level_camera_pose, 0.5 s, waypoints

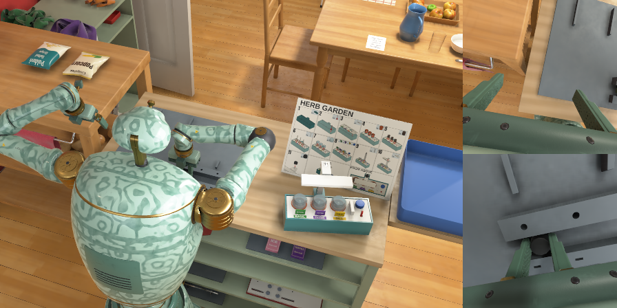R -152 1367 1226, 0 100 0, 95 0 -31, 29. L -493 1164 1292, 14 90 41, 95 -1 -31, 110. Base. Camera 1391, 1 72 70, 100 -2 0
R462842557500600500595500469029 L377791573514590541595499469110 B500500500

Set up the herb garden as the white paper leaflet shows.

R466830555500600500596500473000
